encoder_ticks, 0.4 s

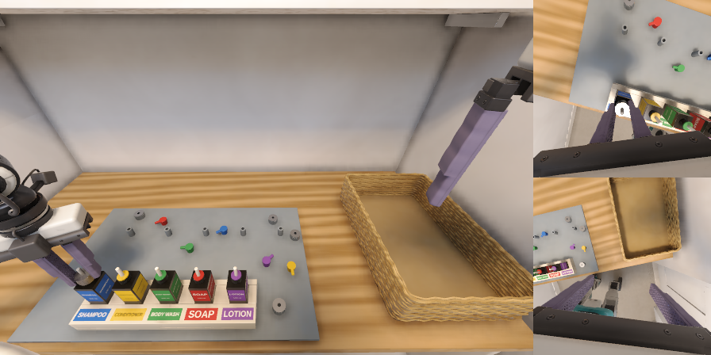R joints 140 36 -111 96 -50 97 -125, 405 -173 392, 0 0 -100, 0 -100 0, 128. L joints 85 115 -88 131 -90 86 61, 230 467 138, 0 0 -100, 71 -70 0, 29. Torso joints 400. Base. Head 20 37. Camera 151 30 563, 75 27 -60, 34 -94 0
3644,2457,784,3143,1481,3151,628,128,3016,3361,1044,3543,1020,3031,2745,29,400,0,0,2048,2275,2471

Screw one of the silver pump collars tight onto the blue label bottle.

3644,2456,784,3142,1481,3151,628,128,3026,3360,1034,3539,1022,3031,2175,21,400,0,0,2048,2275,2471
